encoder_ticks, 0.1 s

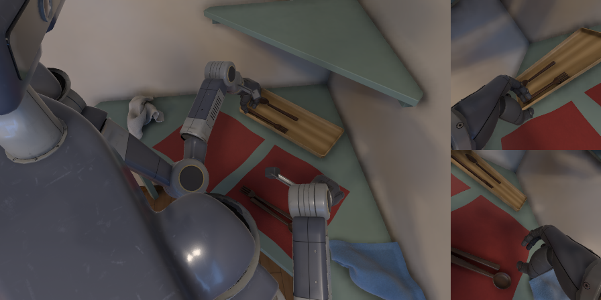R joints 89 49 -100 127 29 -76 36, 403 -248 92, 0 0 -100, 100 -2 0, 35, tips 14 22 125, 24 72 125, 6 71 126, -10 40 66, -21 40 59. L joints -56 54 71 87 -39 -69 -22, 579 97 91, 0 0 -100, -100 1 0, 20, tips 15 -30 124, 24 -64 125, 6 -65 125, -10 -40 66, -21 -39 59. Torso joints 554. Base. Camera 30 -307 776, 42 41 -81, 65 -76 -5
3056,2608,912,3491,2381,1178,2460,35,14,22,125,24,72,125,6,71,126,-10,40,66,-21,40,59,1410,2668,2853,3042,1605,1261,1802,20,15,-30,124,24,-64,125,6,-65,125,-10,-40,66,-21,-39,59,554,0,0,2048

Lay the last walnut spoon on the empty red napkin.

3056,2608,912,3491,2381,1178,2460,35,15,22,125,23,72,125,6,71,126,-10,40,65,-21,39,59,1453,2687,2829,2938,1582,1314,1847,13,16,-37,122,24,-61,124,6,-61,124,-10,-40,65,-21,-39,58,554,0,0,2048
